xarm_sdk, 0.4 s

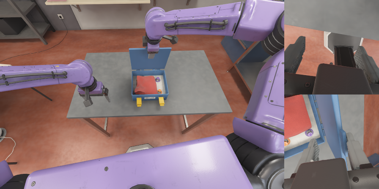R 598 -143 277, 43 -6 -90, 89 -13 44, 52. L 418 162 162, 0 0 -100, -14 -99 0, 94. Base. Head -10 60. Camera 116 -12 675, 49 -9 -87, -17 -98 0
right.set_servo_cartesian([597.7, -143.1, 277.4, 154.0, -0.1, 81.9])
right.set_gripper_position(475)
left.set_servo_cartesian([418.4, 161.5, 162.2, 179.9, 0.2, -8.3])
left.set_gripper_position(849)
base.move(0.0, 0.0, 0.0)
head.move(-10.0, 60.0)

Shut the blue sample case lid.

right.set_servo_cartesian([536.7, -134.4, 241.7, 150.5, 0.0, 82.0])
right.set_gripper_position(629)
left.set_servo_cartesian([418.5, 161.4, 162.2, 180.0, 0.2, -8.3])
